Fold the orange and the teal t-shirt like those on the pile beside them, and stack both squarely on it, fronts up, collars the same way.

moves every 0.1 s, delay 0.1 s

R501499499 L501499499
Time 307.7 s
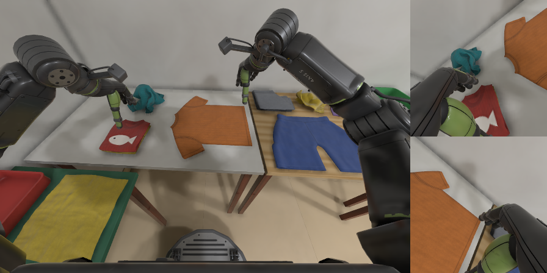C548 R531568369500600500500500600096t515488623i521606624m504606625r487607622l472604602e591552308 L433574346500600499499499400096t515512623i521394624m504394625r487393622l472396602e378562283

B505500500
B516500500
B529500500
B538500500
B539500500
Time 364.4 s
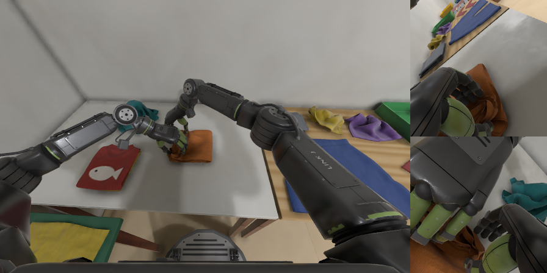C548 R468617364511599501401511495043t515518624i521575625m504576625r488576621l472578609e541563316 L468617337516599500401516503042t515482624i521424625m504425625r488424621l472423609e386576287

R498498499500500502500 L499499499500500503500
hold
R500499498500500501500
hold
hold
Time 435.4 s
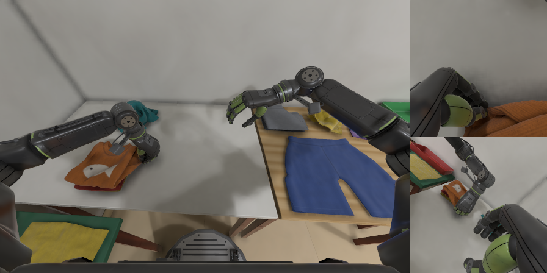C548 R526583343457590497410457493043t515518624i521575625m504575625r488576621l472578609e612562290 L435625332448585500415448501000t515458625i522449626m504452626r487453622l473451610e382566288

L504489500497500497500t505466480
L505487500496500496500t505468481
L503486501496500495500
L500486501496499494500t505469482
L498487501496499494500
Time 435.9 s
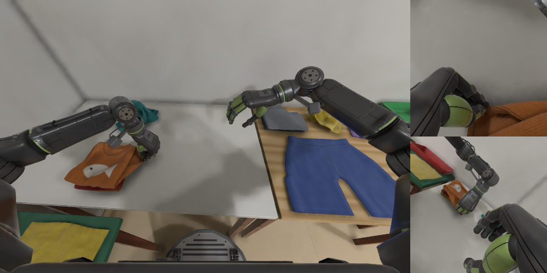C548 R526583343457590497410457493043t515518624i521575625m504575625r488576621l472578609e612562290 L437620333453588495412453504000t515453623i522449626m505452626r487453622l473451610e383565289

L497488501496499494500t501501500i498503499m499500499r500498500
L497489502496500493500m499498499r500496500l500496500
L496492501496500494500i499503499
L496494501497499496500t501494498i500506498m500500499
hold
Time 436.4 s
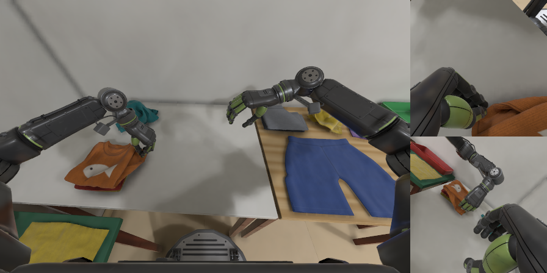C548 R526583343457590497410457493043t515518624i521575625m504575625r488576621l472578609e612562290 L436614333464593488407464506000t515456624i521448626m504451625r487450622l473448609e382564288

L500499499499500499500t500499499i500502499m500499500
hold
L500499499
Lt500498499i499503499m500501500
R497500498t500491500i500509500m500509500r500509500l500509500 L499496499501500500500t500499499i500502499m500499500r500498500l499499500
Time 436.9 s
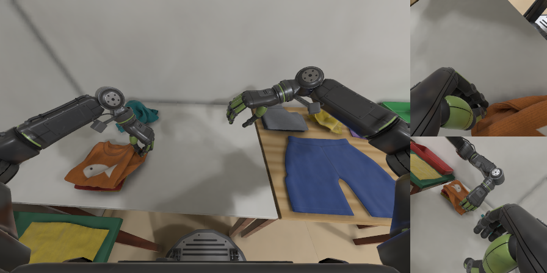C548 R526583343457590497410457493043t515518624i521575625m504575625r488576621l472578609e612562290 L435614334466593486406467506000t514457623i522448626m504450625r487449622l473447610e382564288

R489503495500501502500t500479500i500521500m500519500r500520500l500519497 L498491499502500498500t500509501i501492501m500491501r500491500l499493501
R482506493500501503500t500478500i500522500m500520500r500519500l500519496 L497485499503500496500t500522501i500480501m499483501r500480501l499481501
R479507492500501503500m500515500r500514500 L495482498503499496500t500527501i501473501m500479501r500477500l500477500
R476507491500501503500r500507500 L494482497503499495500i499482499m500480500r501485499l500485499
R475508491500501504500l500502499e494506504 L492482497504499495500i499490499r500491499l502491499e490492488
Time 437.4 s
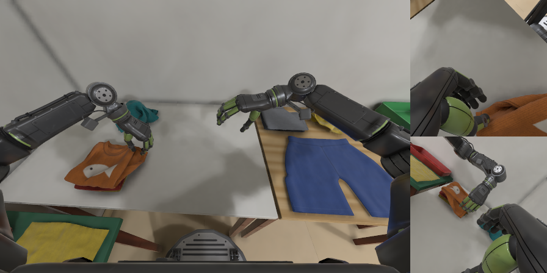C548 R520585341454589497412454495085t515496625i521597626m504596626r488596622l472597606e611565290 L434608334470595489404471504026t514474624i522431627m503435626r487432623l471431611e379562285

R473508491500501504500l500501500 L491482498504499495500r500495499l501495499e491491488
R472508490500501505500 L491483498503499494500t501501500i499499499r500496500
R470510490500501505500 L490485497503498494500t501500500
R469510490500502505500 L487485496502497496500l500499500
R467509489500502505500 L485486495501496497500
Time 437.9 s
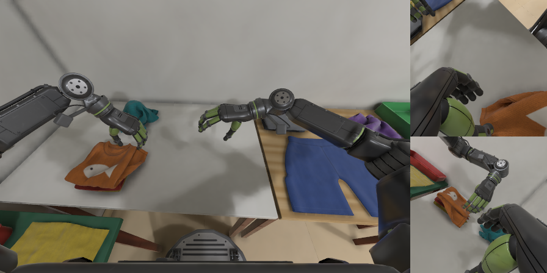C548 R504590336447585498415447497089t515495624i521598626m504598626r488599622l472599605e607570293 L429600333481598495402481500047t515485624i521422625m504422626r488422621l473420609e374559278

R467509489500502505500e487510508 L483485495502495496500
R466510488500502505500e485509509 L480486494502494496500
R465509488501502505500e483511509 L478487493501494496500
R465509488500501506500e481513509 L477487493501494496500
R465509489500501506500e479515509 L476488493501495497500
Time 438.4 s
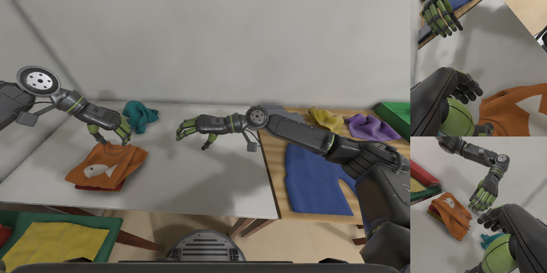C548 R485596331439579500421439499089t515495624i521598626m504598626r488599622l472599605e599576298 L419593330489599497401489490047t515484624i521422625m504422626r488422622l473420609e369556268

R465508489500501506500e477516508 L475489492502495497500
R465507487500501506500e476516507 L475490492502494496500
R465506486501500507500e475517506 L476492492501494496500
R465506487501500507500e473519504 L477495492501495497500
R467506489500500506500e472519502 L478496492501495497500
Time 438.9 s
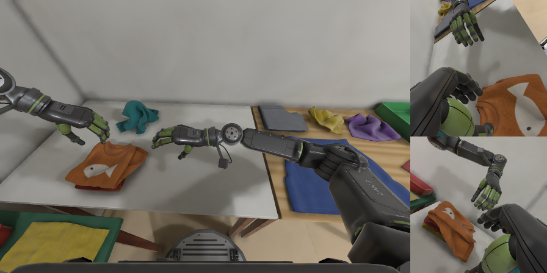C548 R464600324430572500428430500089t515495624i521598626m504598626r488599622l472599605e586584302 L406587327497600499402496479047t515484624i521422625m504422626r488422622l473420609e366553256

R469506491500500506500 L480497492501494498500
R471507492500501506500 L482498492501493499500
R474508494500501505500 L483499492500492500500
R480507497500500504500 L486499494500493500500
R490504499 L493499497
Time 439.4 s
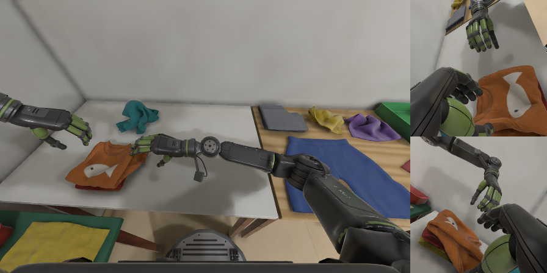C548 R447604320423564500436423501089t515495624i521598626m504598626r488599622l472599605e571596301 L395587323500600500405500467047t515484624i521422625m504422626r488422622l473420609e364551246

hold
hold
hold
hold
hold
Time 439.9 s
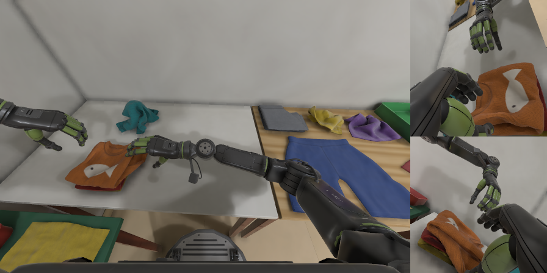C548 R444606320422562500438422501089t515495624i521598626m504598626r488599622l472599605e568600300 L393587322500600500406500465047t515484624i521422625m504422626r488422622l473420609e364551244

L502498498
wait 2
L501499499
hold
R500500498
R498502497
R495503496500500499500
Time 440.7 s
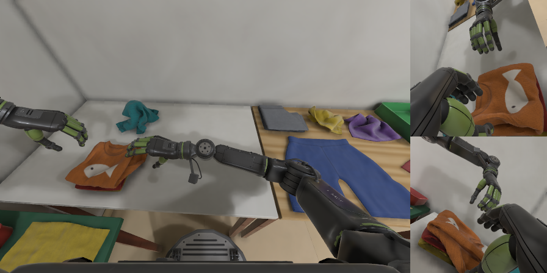C548 R443606320422562500438422501089t515495624i521598626m504598626r488599622l472599605e568600300 L393587322500600500406500465047t515484624i521422625m504422626r488422622l473420609e364551244

R494504496
R493504496501500499500
R493505495
R492504496
R491505497500500499500
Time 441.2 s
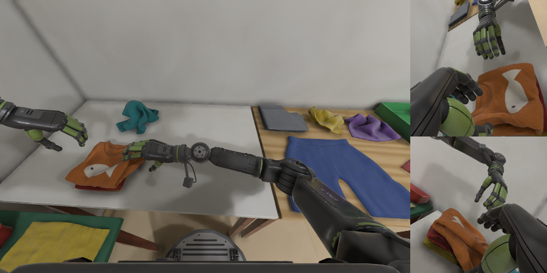C548 R439609318423564500436423500089t515495624i521598626m504598626r488599622l472599605e565600300 L393587322500600500406500465047t515484624i521422625m504422626r488422622l473420609e364551244

R491505497
R490504497500500499500
R489504497500500499500e489494506
R488503498500500499500e487494506
R487504500e485498503
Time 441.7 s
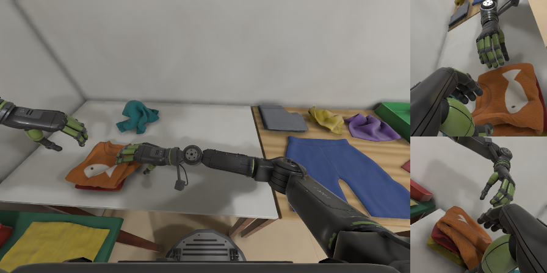C548 R433612317424565500435424500089t515495624i521598626m504598626r488599622l472599605e560599302 L393587322500600500406500465047t515484624i521422625m504422626r488422622l473420609e364551244

R485503500500500499500e483500501
R486503500
R489502499500500499500
R492500502
R496498507
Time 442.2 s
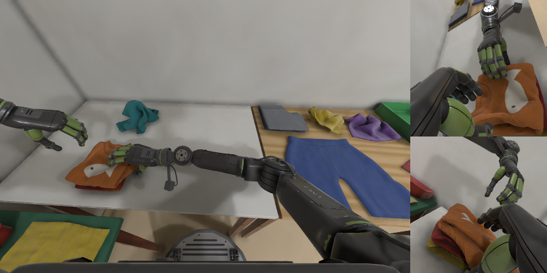C548 R426614317426567500433426501089t515495624i521598626m504598626r488599622l472599605e552599302 L393587322500600500406500465047t515484624i521422625m504422626r488422622l473420609e365551244

R498497511
R500496514
R501495515
R501495514
R501495513
